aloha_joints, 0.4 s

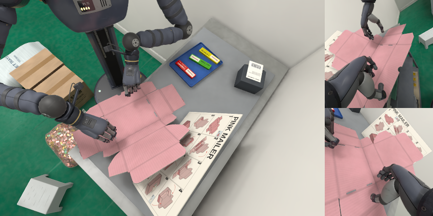R joints 37 51 -51 115 54 -56 5, 500 -157 942, 8 2 -100, 69 72 7, 55, tips 15 12 124, 21 82 125, 4 82 125, -12 83 121, -27 84 109. L joints 23 30 -70 134 -1 -82 47, 352 14 907, 13 -2 -99, -86 50 -12, 28, tips 16 -17 107, 16 -77 108, 6 -44 74, -10 -40 66, -22 -39 59. Torso joints 768. Camera 716 -47 1617, -28 21 -94, 44 90 7
[0.401, 0.532, -1.215, 2.338, -0.021, -1.433, 0.824, 0.29, 0.016, -0.017, 0.107, 0.016, -0.077, 0.108, 0.006, -0.044, 0.074, -0.010, -0.040, 0.066, -0.022, -0.039, 0.059, 0.652, 0.896, -0.885, 2.003, 0.948, -0.982, 0.088, 0.57, 0.015, 0.012, 0.124, 0.021, 0.082, 0.125, 0.004, 0.082, 0.125, -0.012, 0.083, 0.121, -0.027, 0.084, 0.109, 0.768]

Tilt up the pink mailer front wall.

[0.354, 0.473, -1.251, 2.307, -0.147, -1.494, 0.872, 0.30, 0.016, -0.016, 0.107, 0.016, -0.078, 0.108, 0.006, -0.044, 0.074, -0.010, -0.040, 0.065, -0.021, -0.039, 0.059, 0.768, 0.751, -1.001, 1.819, 1.256, -1.047, -0.403, 0.58, 0.015, 0.012, 0.124, 0.021, 0.082, 0.125, 0.004, 0.082, 0.125, -0.012, 0.083, 0.121, -0.027, 0.085, 0.109, 0.768]
